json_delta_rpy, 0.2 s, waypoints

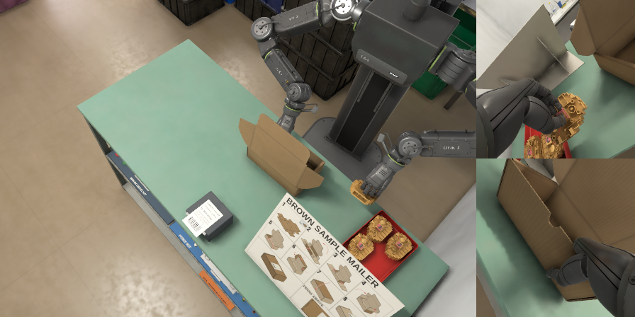R 451 -147 824, 0 -2 -100, 97 23 0, 0, tips 15 35 103, 18 45 105, 3 41 105, -10 38 101, -23 41 92. L 500 200 953, 0 0 -100, -99 11 0, 11, tips 12 -27 104, 17 -50 105, 3 -51 104, -10 -46 102, -23 -48 91. Base. Camera 1203 162 2084, -40 -27 -88, -63 78 4

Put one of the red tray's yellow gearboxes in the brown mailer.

{"right": {"position": {"x": 0.1, "y": -0.3, "z": -13.6}, "rotation": {"roll": 0.1, "pitch": 2.6, "yaw": 0.0}, "thumb": {"thumb_x": 1.3, "thumb_y": 38.0, "thumb_z": -27.0}, "index": {"index_x": -2.3, "index_y": -23.7, "index_z": -13.8}, "middle": {"middle_x": 1.8, "middle_y": -12.7, "middle_z": -8.0}, "ring": {"ring_x": 0.6, "ring_y": -2.4, "ring_z": -1.3}, "little": {"little_x": 0.0, "little_y": 0.7, "little_z": 0.0}}, "left": {"position": {"x": -0.3, "y": -0.9, "z": 0.4}, "grip": 0.00, "thumb": {"thumb_x": 1.4, "thumb_y": -9.2, "thumb_z": -2.6}, "index": {"index_x": 0.4, "index_y": 5.1, "index_z": -1.6}, "middle": {"middle_x": -0.1, "middle_y": 2.3, "middle_z": -0.7}, "ring": {"ring_x": 0.0, "ring_y": -0.9, "ring_z": 0.0}, "little": {"little_x": -0.1, "little_y": -0.4, "little_z": 0.0}}, "base": {"forward": -0.1, "left": -0.5, "turn_left": 0.0}}
